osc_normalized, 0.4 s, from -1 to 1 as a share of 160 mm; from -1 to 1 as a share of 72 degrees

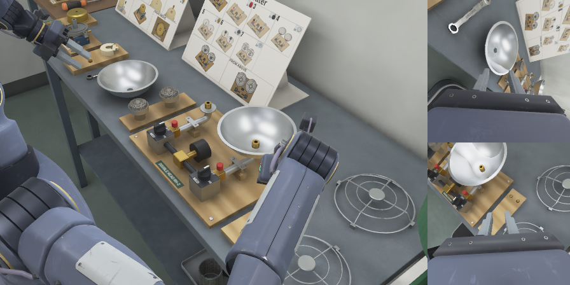R 501 -266 137, 31 50 -81, 72 -68 -14, 26. L 383 452 116, 64 -37 -67, 46 -52 72, 42. Base. Camera 39 -691 765, 44 62 -65, 81 -58 -1

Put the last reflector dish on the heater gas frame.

[0.012, -0.118, -0.023, -0.068, -0.063, 0.147, 0.52, 0.102, 0.069, -0.238, -0.061, 0.115, 0.108, 0.25, 0.000, 0.000, 0.000]
